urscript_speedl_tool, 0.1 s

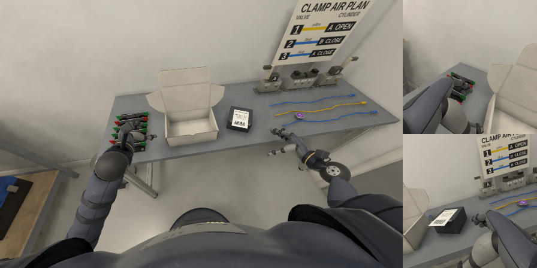R 313 507 321, -73 57 37, 33 -18 93, 96, tips 15 -12 123, 21 106 124, 4 106 125, -13 107 122, -28 104 102. L -223 435 328, 42 65 63, 80 8 -60, 69, tips 15 -4 124, 24 -87 126, 6 -90 125, -10 -40 67, -21 -39 60. Camera 1435, 0 81 58, 100 0 0

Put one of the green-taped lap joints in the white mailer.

speedl(in_tool([0.000, 0.000, 0.000, 0.00, 0.00, 0.00]), a=5) # right
rq_move(0) # right
set_thumb([0.000, 0.000, 0.000]) # right
set_index([0.000, 0.000, 0.000]) # right
set_middle([0.000, 0.000, 0.000]) # right
set_ring([0.000, 0.000, 0.000]) # right
set_little([0.000, 0.000, 0.000]) # right
speedl(in_tool([-0.021, -0.074, 0.042, -0.34, -0.25, 0.22]), a=5) # left
rq_move(133) # left
set_thumb([0.000, -0.051, 0.000]) # left
set_index([0.005, 0.034, 0.000]) # left
set_middle([0.000, 0.039, 0.000]) # left
set_ring([0.000, 0.000, 0.000]) # left
set_little([0.000, 0.000, 0.000]) # left
